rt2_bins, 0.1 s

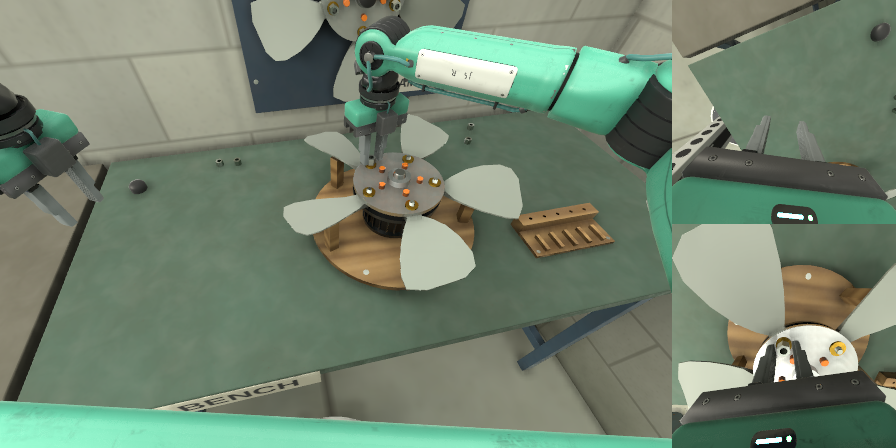R 654 -44 133, -1 0 -100, 50 -87 0, 24. L 423 395 205, 0 0 -100, 97 -25 0, 40. Base. Head 3 50. Camera 132 6 533, 64 3 -77, 5 -100 0

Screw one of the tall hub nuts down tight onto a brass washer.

0 128 128 128 128 128 172 199 128 128 128 128 128 128 163 128 128 128 128 128
